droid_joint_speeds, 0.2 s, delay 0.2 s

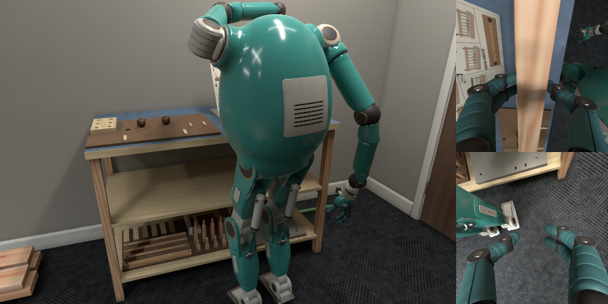R joints -33 17 -15 52 136 -15 -15, -99 -324 413, 30 13 -94, -24 -95 -21, 39, tips 0 -29 145, 12 28 147, -12 28 147. L joints 123 -4 -71 62 106 -91 81, 298 -254 1076, 1 -2 -100, -98 19 -1, 38, tips 0 28 145, 12 -27 146, -12 -28 147. Torso joints 485. Base. Camera -954 673 1237, 82 -43 -37, -47 -88 -1

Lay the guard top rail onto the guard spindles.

[0.00, 0.00, 0.01, -0.01, 0.00, -0.01, -0.01, 0.69, 0.000, 0.000, 0.000, 0.000, 0.000, 0.000, 0.000, 0.000, 0.000, 0.01, -0.03, 0.00, -0.05, 0.00, 0.00, -0.02, 0.81, 0.000, 0.000, 0.000, 0.000, 0.000, 0.000, 0.000, 0.000, 0.000, 0.000, 0.000, 0.000, 0.00]
